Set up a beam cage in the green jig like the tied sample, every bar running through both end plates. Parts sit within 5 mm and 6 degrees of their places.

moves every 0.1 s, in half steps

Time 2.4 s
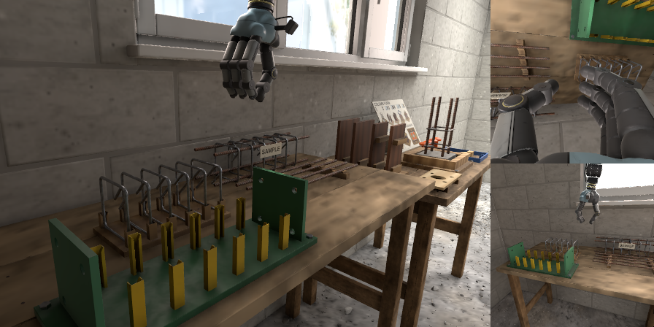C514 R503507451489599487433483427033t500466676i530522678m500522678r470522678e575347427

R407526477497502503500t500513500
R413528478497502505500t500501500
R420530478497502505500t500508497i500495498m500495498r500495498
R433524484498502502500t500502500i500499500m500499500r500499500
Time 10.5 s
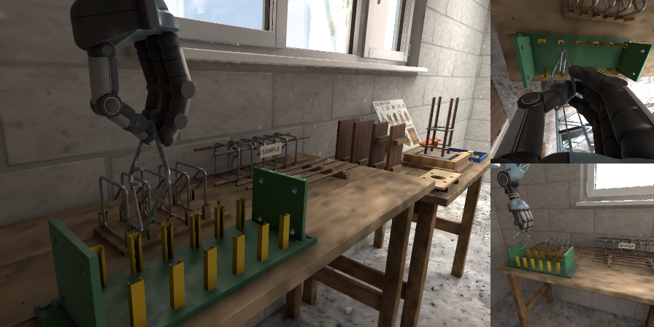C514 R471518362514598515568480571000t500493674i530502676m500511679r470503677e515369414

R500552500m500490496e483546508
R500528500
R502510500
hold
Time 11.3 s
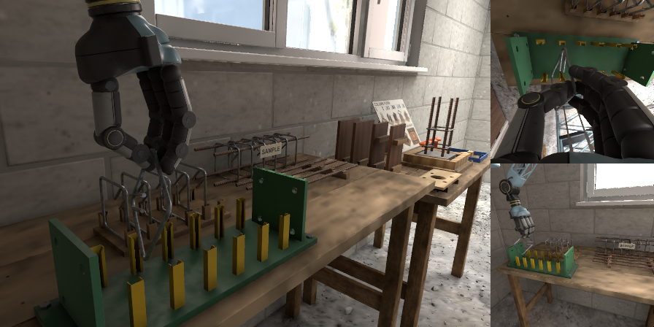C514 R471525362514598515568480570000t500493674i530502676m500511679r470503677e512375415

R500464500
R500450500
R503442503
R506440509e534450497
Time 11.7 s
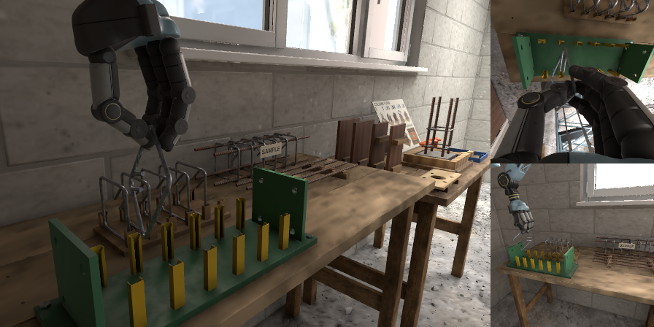C514 R471518362513598515568480571000t500493674i530502676m500511679r470503677e515366414

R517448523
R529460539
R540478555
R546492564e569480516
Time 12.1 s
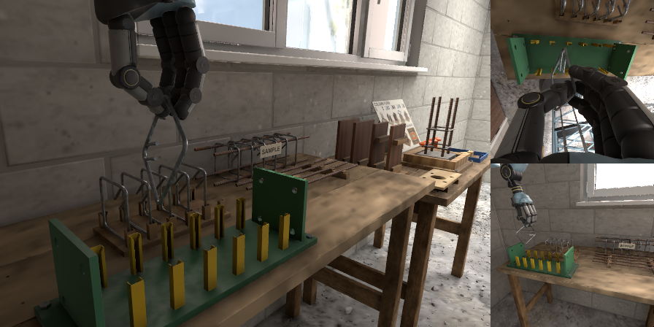C514 R476508369513598515568480571000t500493674i530502676m500511679r470503677e526357415

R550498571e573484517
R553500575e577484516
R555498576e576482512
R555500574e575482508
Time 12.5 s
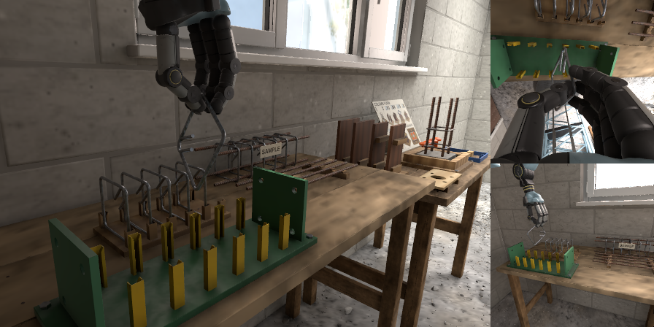C514 R487508384513598515568480571000t500493674i530502676m500511679r470503677e542354418

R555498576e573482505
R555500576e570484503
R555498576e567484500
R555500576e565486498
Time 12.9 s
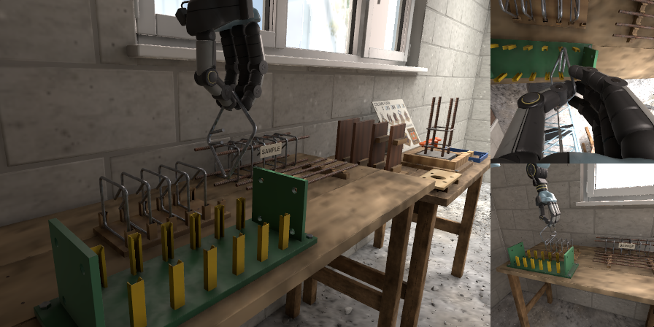C514 R497508398513598514568480571000t500493674i530502676m500511679r470503677e557351419

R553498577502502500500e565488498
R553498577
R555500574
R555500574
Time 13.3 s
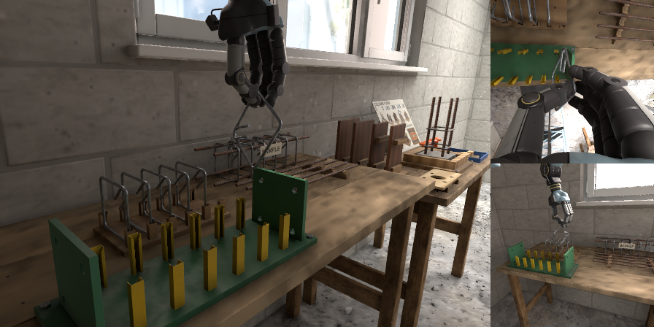C514 R509508416514598515568480570000t500493674i530502676m500511679r470503677e569348418

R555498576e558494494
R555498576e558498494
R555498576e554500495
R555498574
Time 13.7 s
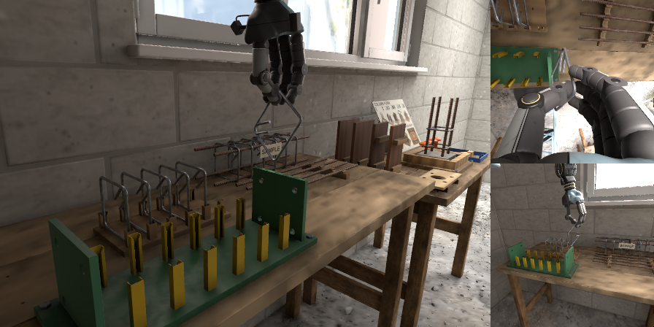C514 R521508432514598515568480570000t500493674i530502676m500511679r470503677e581348417

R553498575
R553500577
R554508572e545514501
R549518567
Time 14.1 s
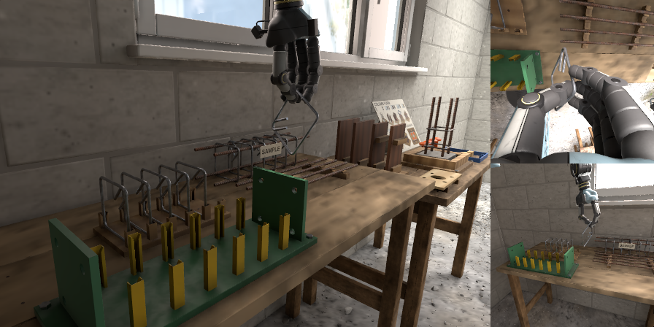C514 R531508447514598515568480570000t500493674i530502676m500511679r470503677e590349417

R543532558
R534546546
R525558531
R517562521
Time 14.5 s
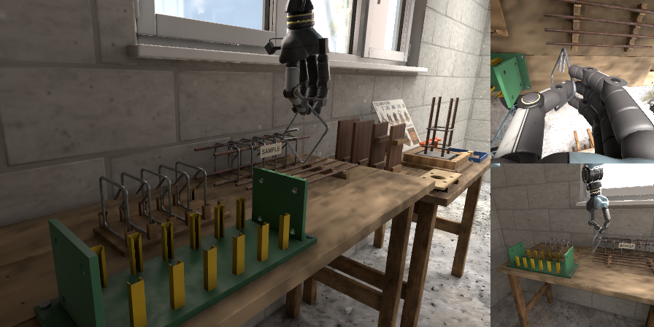C514 R539517457514598515568480570000t500493674i530502676m500511679r470503677e594357420

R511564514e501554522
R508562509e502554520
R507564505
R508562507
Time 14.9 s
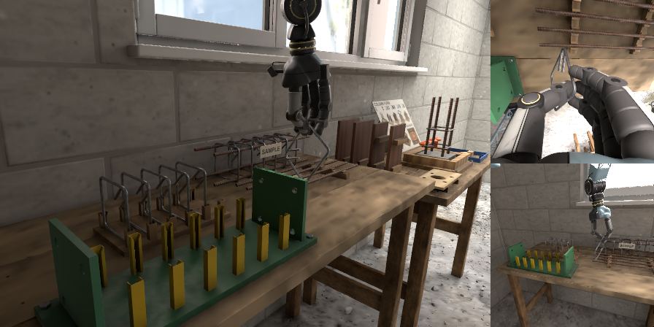C514 R541531460514598515568480570000t500493674i530502676m500511679r470503677e594368424

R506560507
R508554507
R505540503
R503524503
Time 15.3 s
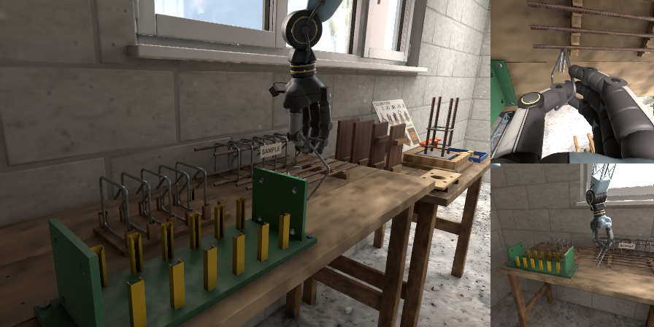C514 R542542461514598515568480570000t500493674i530502676m500511679r470503677e592377427

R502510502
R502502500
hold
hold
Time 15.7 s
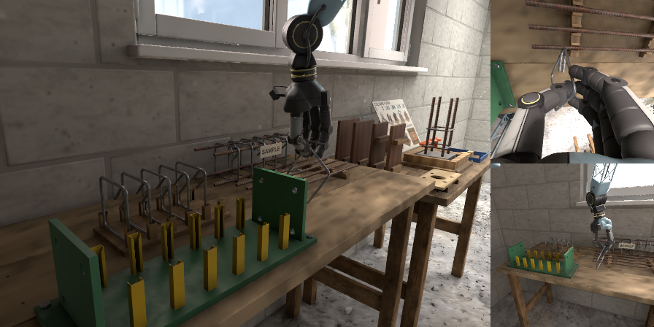C514 R543543461514598515568480570000t500493674i530502676m500511679r470503677e592379428

R500506498
R499514496
R499520494e501520504
R498520492502500502500e503518503
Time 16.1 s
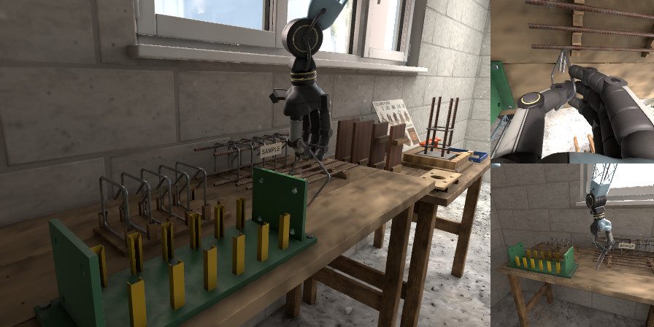C514 R543546461514598515568480570000t500493674i530502676m500511679r470503677e592381428

R505514487507498503500e510508500
R510504481514498507500
R515498474519498510500i500499500
R518496470521498514500e578516483
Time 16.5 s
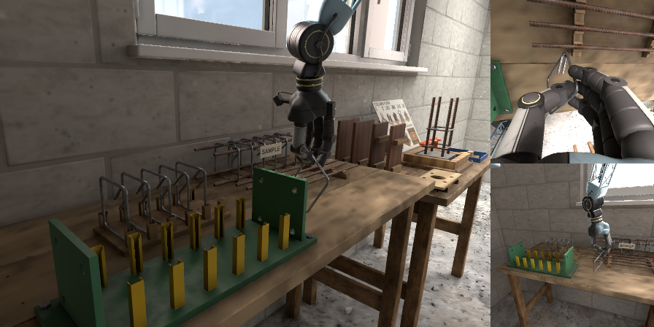C514 R544548457510597523568477569000t500494673i530502676m500509679r470502676e597382428

R518496468524498515500m500492497e603538476
R520498467528498515500r500499500e613552472
R520500467528498515500m500494498e615566465
R519502465530498516500e616576459
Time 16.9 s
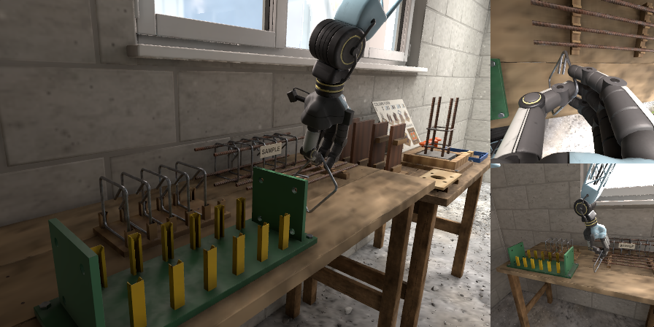C514 R548547451499592540570472566000t500496673i530501676m500507678r470502676e618391422

R523506464530498518500t500501500i500501501m500496498r500501500
R523506462530496518500
R521510465530496516500
R519512465530498516500
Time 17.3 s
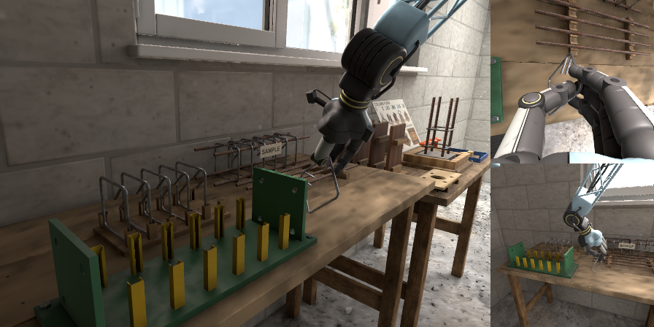C514 R552548445488581558572467561000t500494673i530502677m500512680r470502676e639407412

R522514467530498516500
R522516467530498514500e558578447
R520516469530498514500e530560467
R517518472528498515500e514552479
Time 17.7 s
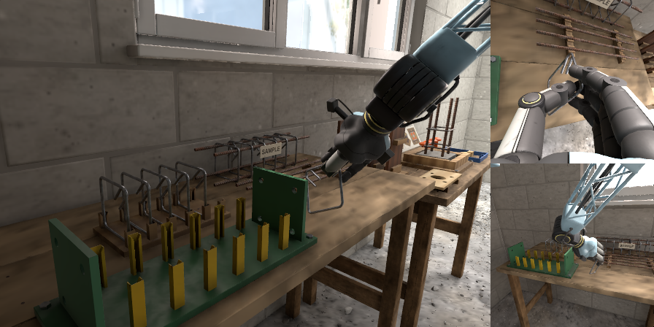C514 R556550439479566572576464555000t500494673i530502677m500512680r470503676e651422402

R517518474526498515500e505546487
R517518476523496513500e497540495
R514516479522496510500e488536502
R510516481521498510500t500500501i500501500m500496498r500501500e488540501
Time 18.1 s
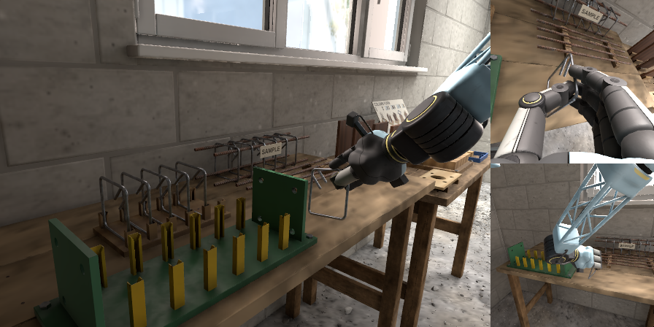C514 R559553434472550582578462550000t500495673i530502677m500506678r470503676e651431401

R511512483516500509500t500498501i500502500m500498499r500502501e495536495
R508508488509500506500t500497501m500498499e494522499
R505504495507500503500t500501500i500500501m500495499r500500501e491510506
Rt500502499i500499500r500499500e493504506
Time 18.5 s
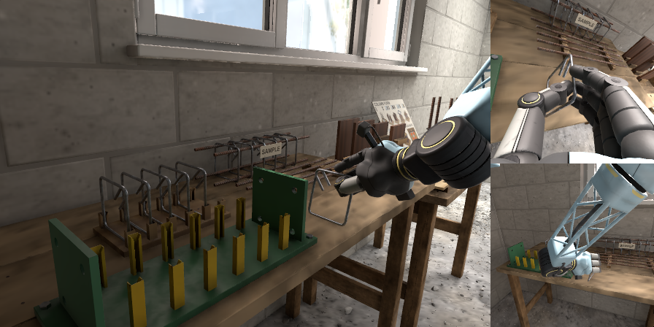C514 R560554432469542585580462547000t500491675i530504677m500508679r470504677e649435401

R500502498t500502499i500501500m500497499r500501500
Rt500502499i500499500m500496499r500499500
hold
Rt500501500i500500501m500498499r500499500
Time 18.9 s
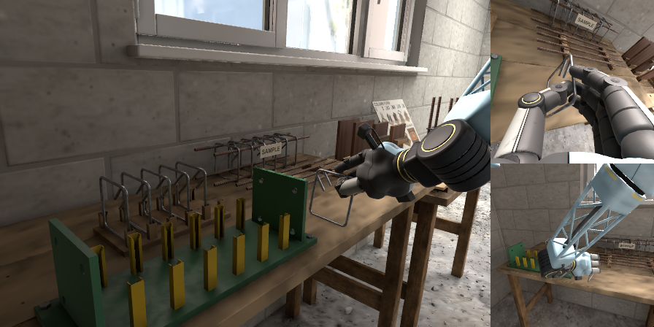C514 R560555431470542586580462547000t500493675i530503677m500504678r470504677e649436401

R497498497498500500500t500495500i500506500m500505499r500506500
R495496495496502499500t500489501i500512500m500511500r500513501
R493496495493502497500t500488501i500514501m500511500r500515501
R493496495493502497500t500490501i500511501
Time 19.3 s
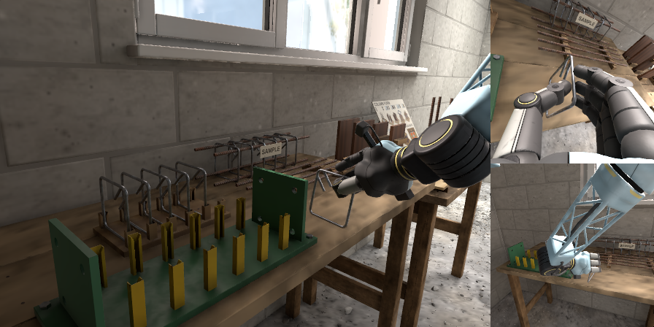C514 R559554431471544585580463547005t500485675i530513678m500513678r470513678e648435402

R495498495493500497500m500505500
R495498495493502497500r500502500
R493498497493502497500t500499500
R495498497493502497500
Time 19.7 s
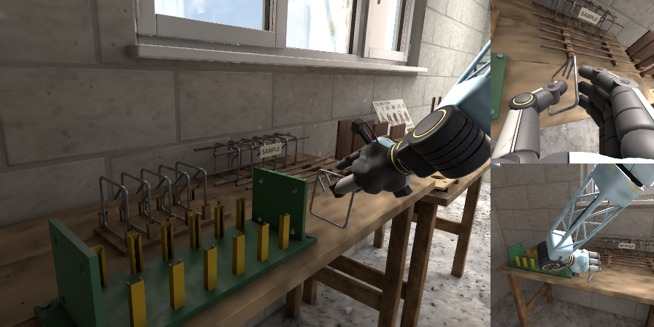C514 R558554430472548583580463548016t500479676i530518678m500518678r470519678e647433403

R496496499493500495500
R495498497493502495500
R495498497493502497500
R497498497493502497500
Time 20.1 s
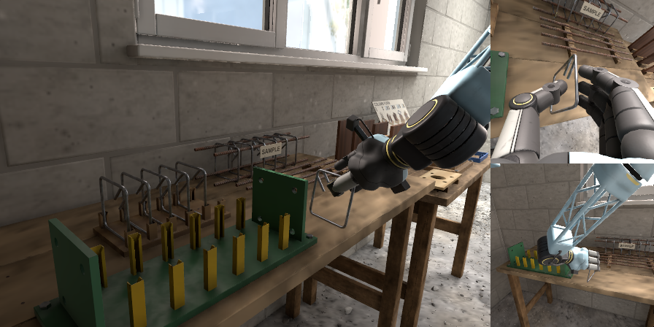C514 R557554429474553581579464549016t500479676i530519678m500518678r470519678e646430405

R498496500491502496500
R496498501491502496500
R496498501491502496500
R498498498487502495500
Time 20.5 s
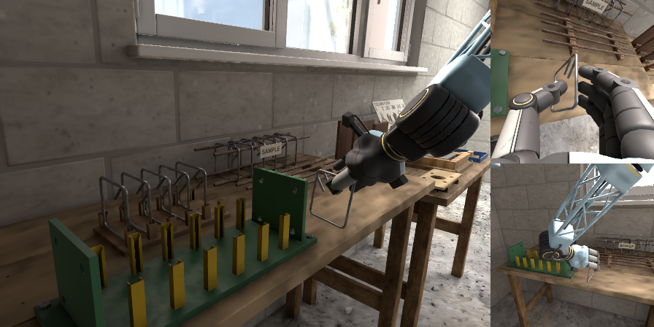C514 R557553429477559578579465550016t500479676i530519678m500518678r470519678e644427407

R496494501482504492500
R494494501477506489500
R492494502475506487500
R495494503473506487500
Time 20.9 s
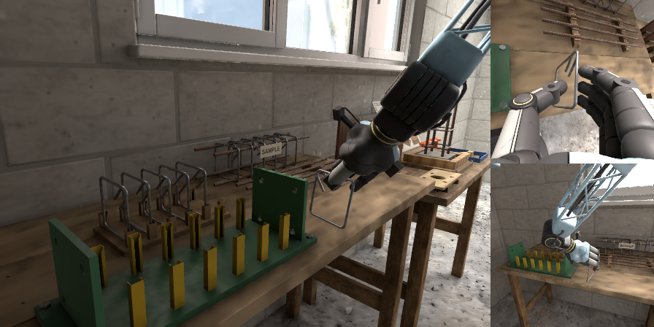C514 R556553429484571569578466553016t500479676i530519678m500518678r470519678e638417413

R495492505471508488500
R493492506471508488500
R491492508470508486500
R492492510468508486500e433424531
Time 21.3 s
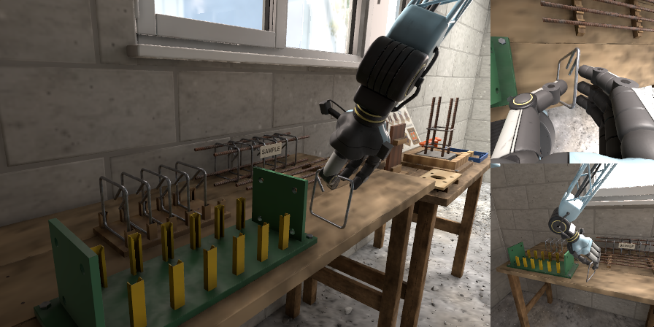C514 R555552430494584554578470555016t500479676i530519678m500518678r470519678e626403419

R490492512468506486500e423418531
R490492512468506486500e410420529
R487492515468508484500e396422528
R485492517466508485500
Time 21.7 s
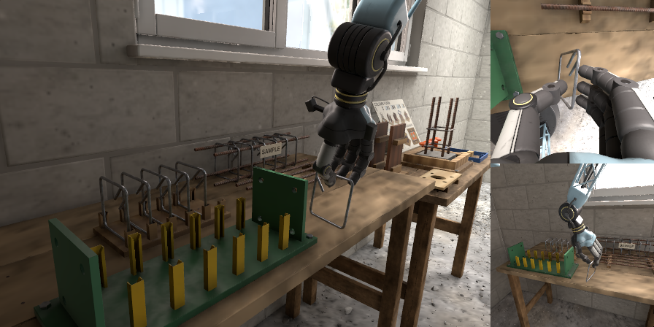C514 R554551431505594535578475557016t500479676i530519679m500518678r470519678e610388425

R484492520468508486500
R486492519475506489500
R489494515482504492500
R494496509489502496500
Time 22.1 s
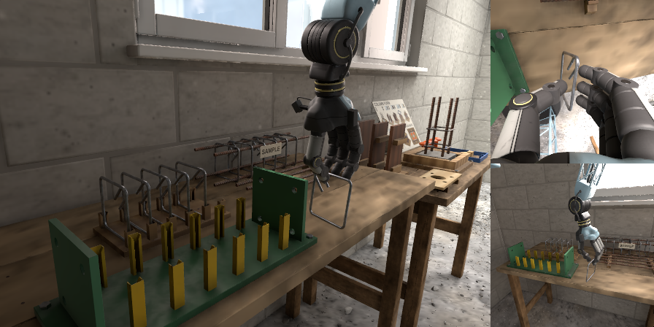C514 R551549434514598517579479558016t500479676i530519679m500518678r470519678e591377428

hold
hold
hold
hold
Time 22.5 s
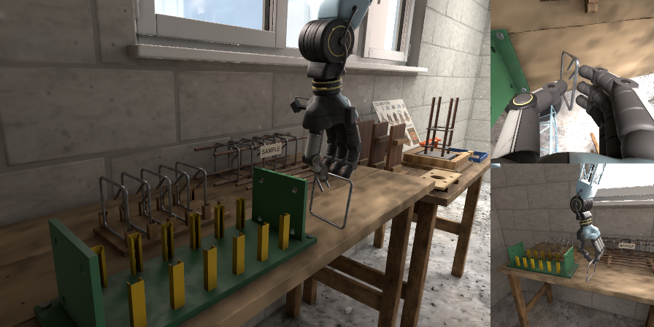C514 R551549435514598515579480558016t500479676i530519679m500518678r470519678e589376428

R497500497498504498500
R496502491497508497500t500502500i500497500m500498500r500498500
R495502487497510497500t500505500i500494500m500495500r500495500
R497502486497510497500t500505500r500495500
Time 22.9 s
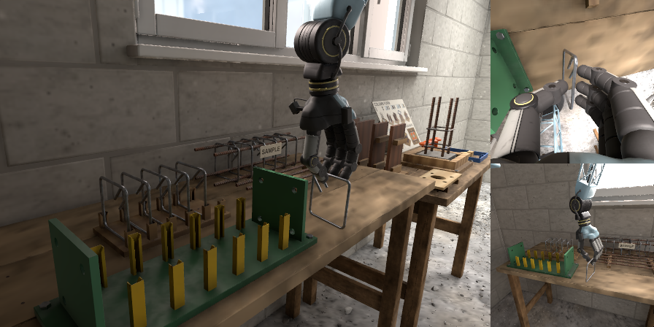C514 R550550433517598513582479554011t500482676i530516679m500516678r470516678e587376428

Rt500505500i500494500m500495500r500494500
R500500498498502498500t500505500i500494500m500495500r500494500
R500500500t500505500i500494500m500495500r500494500
Rt500501500i500498499m500495500r500494500
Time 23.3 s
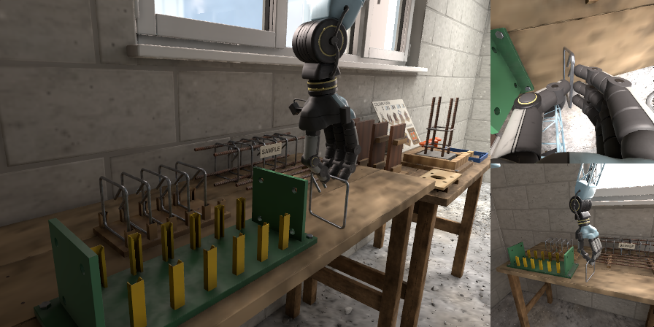C514 R550550432518598511582479553003t500485677i530511679m500511679r470511679e585376428

Rt500503499i500497499m500499500r500498499
Rt500507497i500496498m500498499r500497498
Rt500511495i500494497m500497497r500496497
Rt500511495m500496497
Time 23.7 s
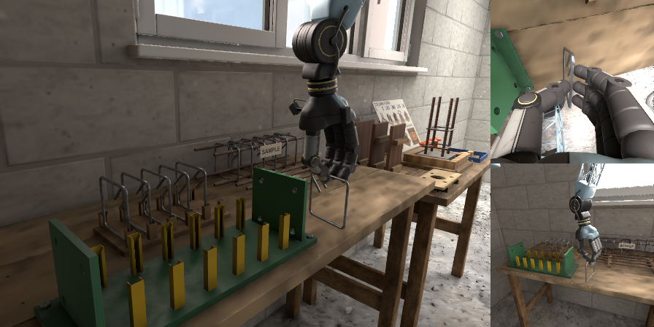C514 R550550432518598511582479553002t500486676i530510678m500511678r470511678e585376428

Ri500493498m500495498r500494498
Ri500494498
R500498500t500510496
R500486500
R500470500
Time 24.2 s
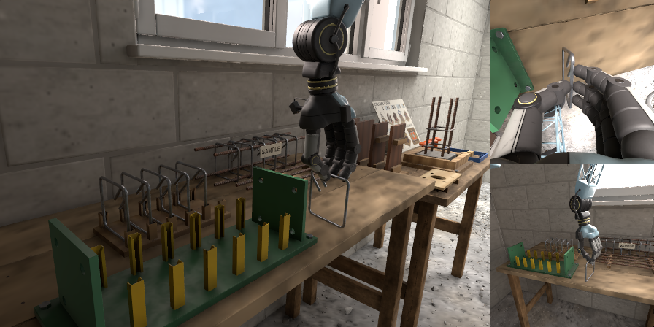C514 R550548432518598511582479553002t500486676i530510679m500511678r470511679e585376428

R500442500e504444483
R500420498e507424474
R500406500e505408466
R500402500e502406461
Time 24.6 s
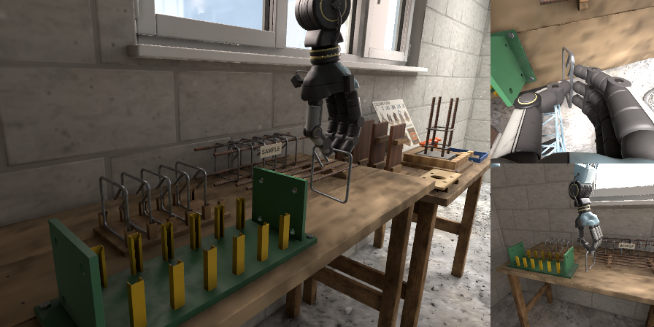C514 R550532432518598511582479553002t500486676i530510679m500511678r470511679e586361423

R498402500
R495404495
R480412482
R460424466500498500500e481436461
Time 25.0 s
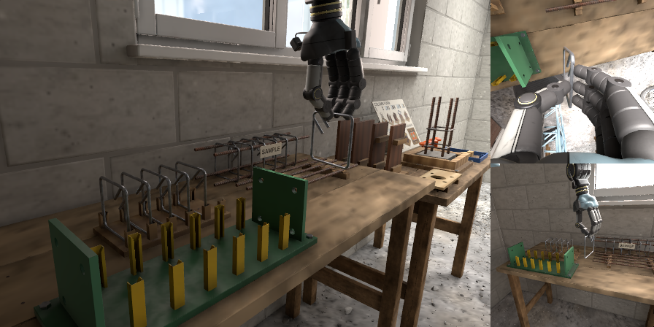C514 R548513430517598512582479553002t500486676i530510679m500511678r470511679e585342414

R438454450500494500500
R423480437498492500500
R413496429498492500500
R410500425500492500500e433512512
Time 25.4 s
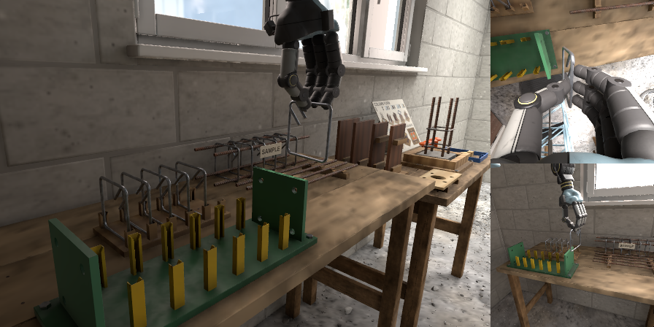C514 R532508417517598512579479557002t500486676i530510679m500510678r470511679e575337411

R410500423500492500500
R410500425498492500500
R410500425498492500500e422518508
R410500425498492500500e422520506
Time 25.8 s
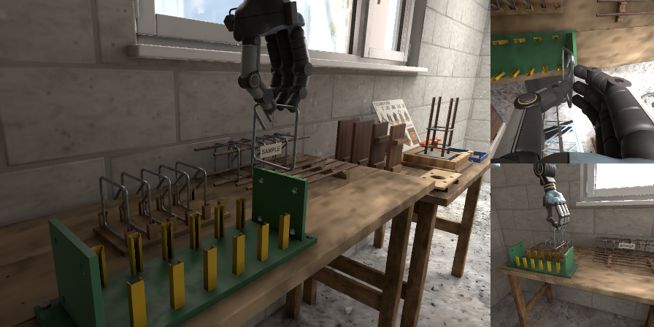C514 R514509401516598513576479562002t500486676i530510679m500510678r470511679e560341413

R410500423498492502500e418522501
R410500425500492502500e416522498
R410500423500492502500e413524494
R412500425498492500500e414524492
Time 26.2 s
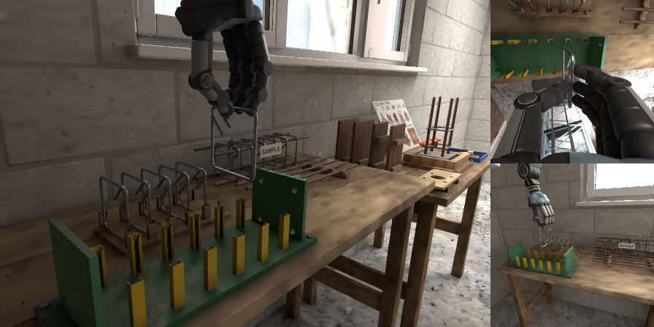C514 R495509385515598514573480566002t500486676i530510679m500510678r470511679e542345413

R415508426498492500500e410532491
R417520428498492500500e408542491
R425536434e409554493
R434550438500496502500e413564494
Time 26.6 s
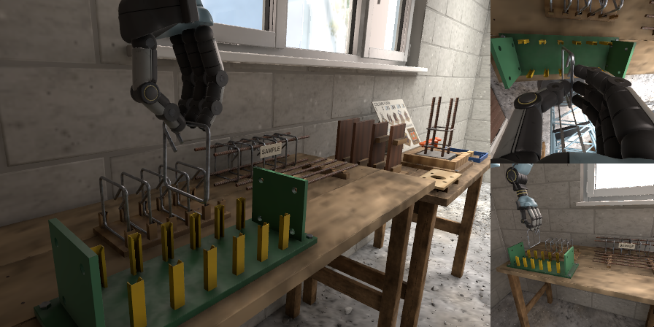C514 R479514371515598514570480569002t500486676i530510679m500510678r470511679e523353411

R446560448e419572495
R454562457e429570495
R469550468
R479532478
